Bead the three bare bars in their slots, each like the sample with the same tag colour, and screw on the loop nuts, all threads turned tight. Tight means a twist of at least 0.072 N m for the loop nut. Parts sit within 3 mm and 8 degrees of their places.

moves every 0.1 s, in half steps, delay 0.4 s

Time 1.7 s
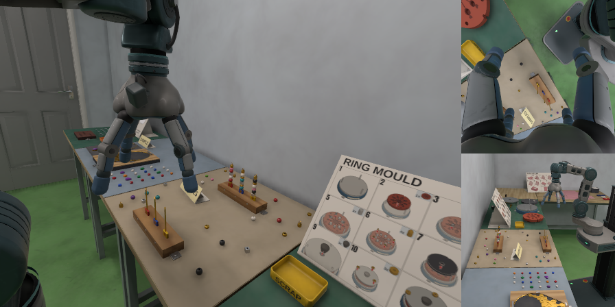C518 R473538343500600500419500558160t500407658i593500658m500593658r407500658e428482292

hold
R500494500e500494500
R500480500e500480500
R500466500e500466500
R500458500e500458500
R500462500e500462500
R500476500e500476500
Re500492500
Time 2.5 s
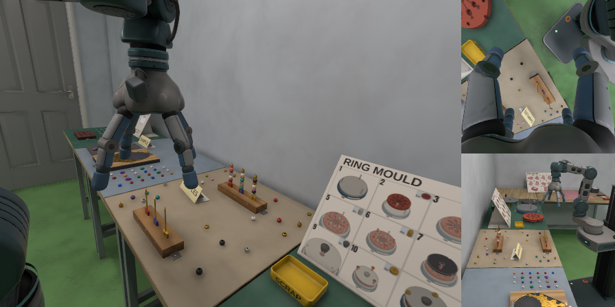C518 R473535343500600500419500558160t500407658i593500658m500593658r407500658e428480292

hold
hold
hold
hold
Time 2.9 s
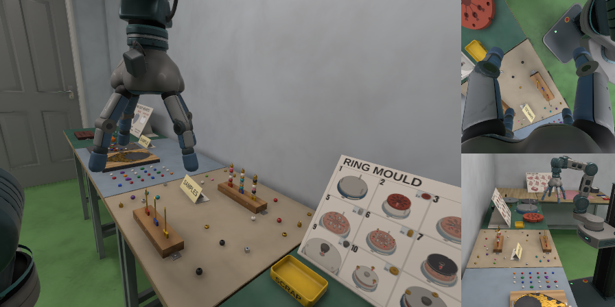C518 R473529343500600500419500558160t500407658i593500658m500593658r407500658e428472292

B501500505
B502500515
B503500527
B504500537
R498498502 B505500546
B506500554
